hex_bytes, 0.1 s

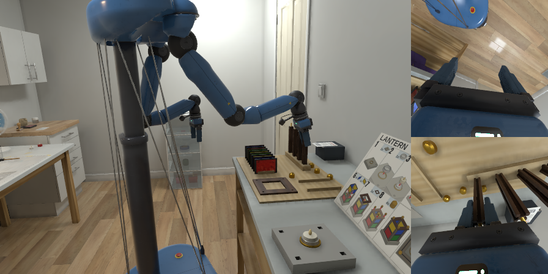R 471 369 1291, 25 97 1, -5 0 100, 23. L -73 402 1611, 0 100 0, -36 0 93, 94. Base. Camera 512, -1 24 97, 100 5 0

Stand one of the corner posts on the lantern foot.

7E78007A1800800800FF0800800800800800800000800800800
